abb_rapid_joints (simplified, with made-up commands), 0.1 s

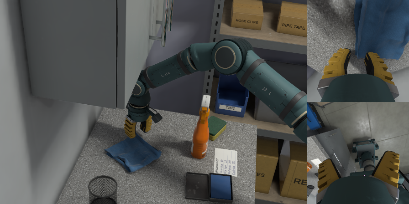R joints -43 37 -9 104 -14 52 44, 459 75 248, 0 0 -100, 0 -100 0, 87. L joints 53 50 -34 67 25 51 150, 265 767 44, 0 0 -100, -82 58 0, 35. Torso joints 185. Camera -905 384 1058, 78 22 -59, 31 -95 5
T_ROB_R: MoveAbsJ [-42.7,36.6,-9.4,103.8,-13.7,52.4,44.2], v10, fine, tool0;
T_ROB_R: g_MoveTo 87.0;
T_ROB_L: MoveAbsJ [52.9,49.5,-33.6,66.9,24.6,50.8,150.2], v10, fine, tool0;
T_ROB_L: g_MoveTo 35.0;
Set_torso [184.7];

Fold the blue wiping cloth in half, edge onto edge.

T_ROB_L: MoveAbsJ [53.5,49.7,-33.3,66.1,24.6,51.4,149.5], v40, fine, tool0;
T_ROB_L: g_MoveTo 33.0;
